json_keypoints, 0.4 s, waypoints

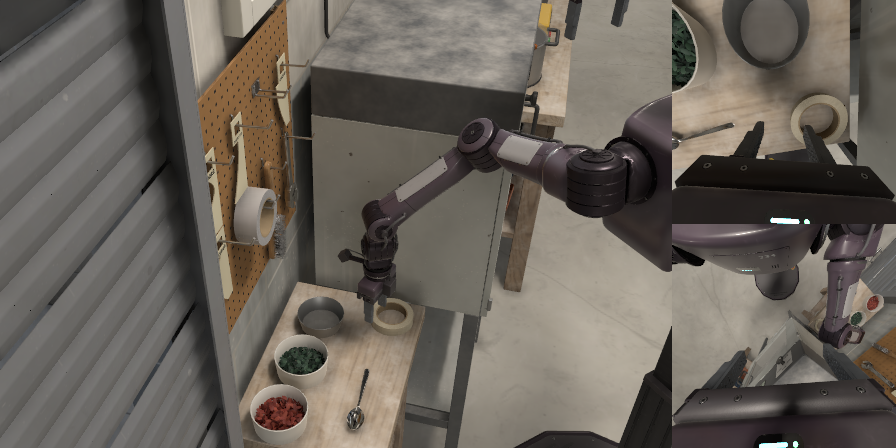R 303 57 815, 0 0 -100, 0 100 0, 110. L 457 429 94, 0 0 -100, 49 -87 0, 56. Camera -647 1151 1422, 68 -38 -63, -49 -87 0
{"right": {"points": [303.6, 57.3, 934.6, 303.1, -7.7, 814.6, 303.1, 122.3, 814.6]}, "left": {"points": [457.2, 428.8, 213.8, 475.7, 395.5, 93.9, 438.8, 461.9, 93.8]}}

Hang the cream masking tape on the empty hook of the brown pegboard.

{"right": {"points": [303.7, 57.0, 934.5, 303.3, -7.9, 814.5, 303.3, 122.1, 814.6]}, "left": {"points": [458.2, 404.7, 154.9, 476.9, 371.6, 35.0, 440.0, 438.1, 34.9]}}
